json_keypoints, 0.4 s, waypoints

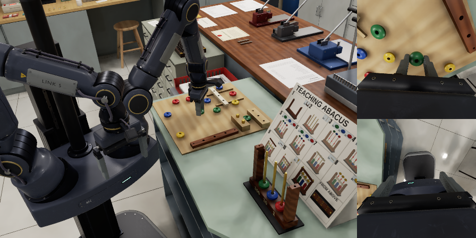R 308 16 1040, 0 0 -100, 0 -100 0, 110. L 8 544 816, -1 0 -100, 48 -88 0, 33. Base. Camera 927 -244 1613, -67 48 -57, 63 77 -9
{"right": {"points": [308.0, 16.3, 1159.6, 307.9, 81.1, 1039.5, 307.9, -48.9, 1039.8]}, "left": {"points": [9.0, 544.3, 935.6, 21.2, 521.0, 815.5, -4.5, 567.8, 815.7]}, "base": [0.0, 0.0, 0.000]}

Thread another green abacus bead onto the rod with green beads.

{"right": {"points": [308.0, 16.1, 1159.6, 307.9, 81.0, 1039.6, 307.9, -49.0, 1039.7]}, "left": {"points": [103.7, 542.7, 965.0, 106.8, 533.2, 845.0, 100.3, 552.1, 845.0]}}
